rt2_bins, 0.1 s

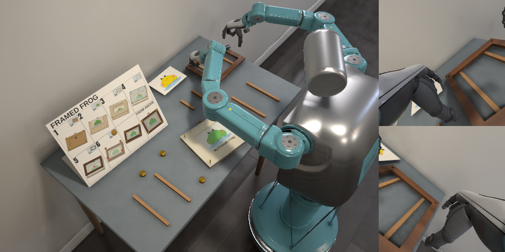R 685 -289 74, 0 8 -100, 100 1 0, 55, tips 15 -1 125, 15 94 125, 6 44 74. L 684 -26 74, 0 -8 -100, -100 0 0, 55, tips 15 1 125, 15 -94 125, 6 -44 74. Base. Camera -54 916 1234, 39 -46 -80, -77 -64 -1

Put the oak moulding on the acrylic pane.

0 128 128 122 128 128 128 109 128 128 128 128 128 128 128 128 128 128 128 122 128 128 128 108 128 128 128 128 128 128 128 128 128 128 128 128
